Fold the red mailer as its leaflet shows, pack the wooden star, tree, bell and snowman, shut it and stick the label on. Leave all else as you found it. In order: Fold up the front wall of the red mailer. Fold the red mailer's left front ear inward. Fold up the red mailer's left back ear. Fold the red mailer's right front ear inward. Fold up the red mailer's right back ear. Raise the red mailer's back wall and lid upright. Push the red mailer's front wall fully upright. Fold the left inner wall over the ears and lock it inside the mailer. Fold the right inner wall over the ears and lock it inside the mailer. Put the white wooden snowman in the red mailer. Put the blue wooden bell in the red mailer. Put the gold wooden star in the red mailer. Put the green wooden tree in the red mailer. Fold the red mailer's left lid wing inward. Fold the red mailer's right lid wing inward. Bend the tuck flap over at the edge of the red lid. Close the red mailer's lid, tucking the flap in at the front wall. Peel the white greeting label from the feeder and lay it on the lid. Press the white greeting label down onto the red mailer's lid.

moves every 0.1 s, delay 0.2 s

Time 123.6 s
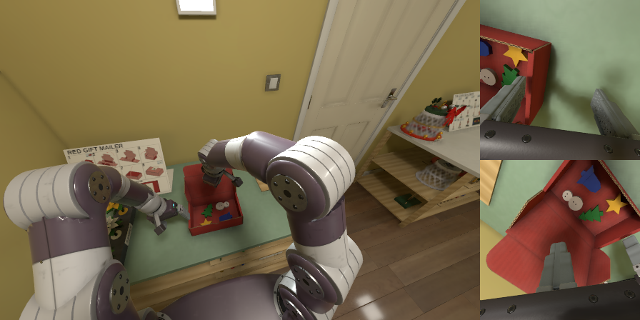C541 R473619357492592539466535413000e520537287 L430661335522596515406525477093e430548287

R494481506504484494500 L501507499
R493482508504484493500 L501507499499500501500
R493482510503484493500
R493482511503484494500
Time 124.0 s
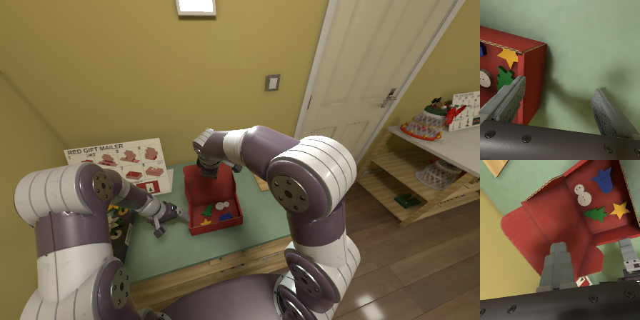C541 R470611360491590542491541409000e519537287 L429664336524596516407527477094e428551290

R492485515504485494500
R491491520503486495500
R492500524502491497500
R494507524
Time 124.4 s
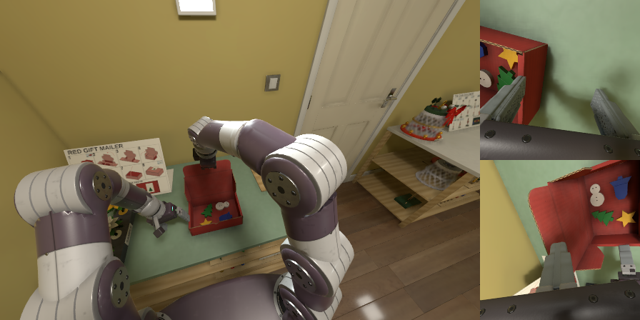C541 R466605365490589544516545412000e518538289 L429664336525596516407528477094e427551290

R496507515
hold
hold
hold
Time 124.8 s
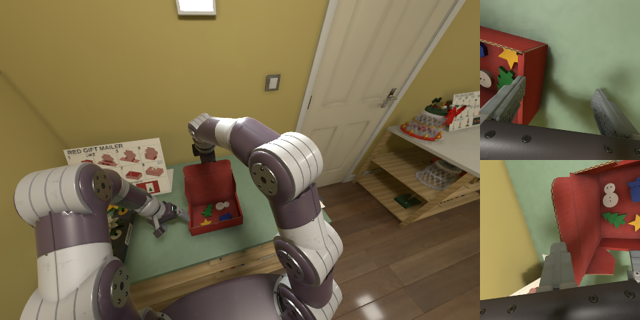C541 R464607373489589544521545413000e514541295 L430664335525595516407528477094e427551290

R501499500
hold
R501499501
R502499501
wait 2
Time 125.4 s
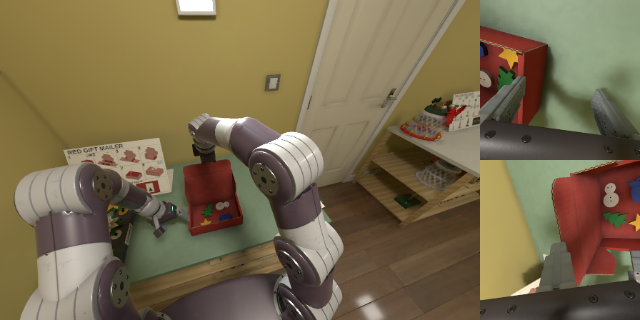C541 R464606373489589544521545413000e514541295 L429664335525595516407528477094e427551290

hold
R500505500 L500507498
R501510501500500499500
R501511501 L500508498
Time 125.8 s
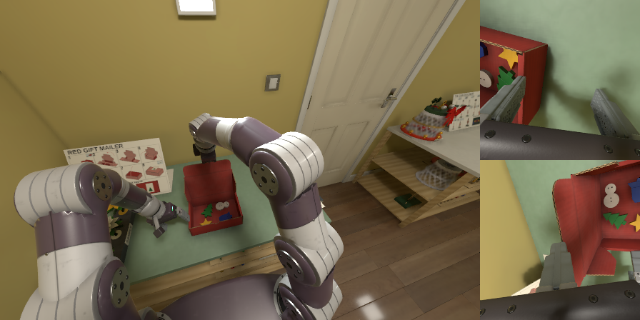C541 R465607373489589544521545413000e514541295 L429664335525595516407528477094e427551290

R501509499
R502510495
R503512492
R504513488
